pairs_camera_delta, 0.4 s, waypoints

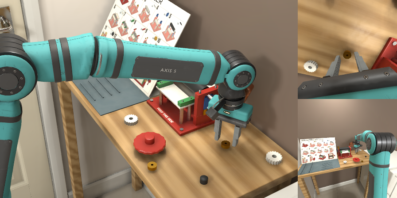R 218 111 1260, 0 82 57, -86 -29 41, 42. Base. Camera 837, 0 -82 -57

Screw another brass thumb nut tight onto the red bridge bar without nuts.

position x=-1 y=+11 z=+8 | base forward=+0 left=+0 turn_left=+0.0
